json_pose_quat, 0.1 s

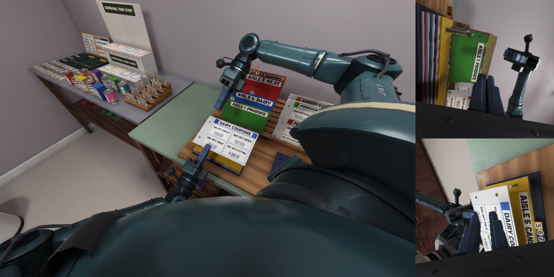R 423 -332 200, -7 61 -79, 33 -74 -59, 16. L 350 -229 99, 42 -88 21, -9 19 98, 2. Base. Head -35 49. Camera 93 -45 515, 54 -38 -75, -58 -81 0
{"right": {"position": [0.423, -0.332, 0.200], "rotation": [0.323, -0.931, -0.169, -0.023], "gripper": 0.016}, "left": {"position": [0.350, -0.229, 0.099], "rotation": [0.760, 0.612, 0.137, 0.172], "gripper": 0.002}, "base": [0.000, 0.000, 0.000], "head": [-0.619, 0.852]}

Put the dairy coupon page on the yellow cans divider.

{"right": {"position": [0.432, -0.318, 0.180], "rotation": [0.246, -0.952, -0.182, -0.026]}, "left": {"position": [0.339, -0.242, 0.089], "rotation": [0.712, 0.665, 0.153, 0.164], "gripper": 0.000}}
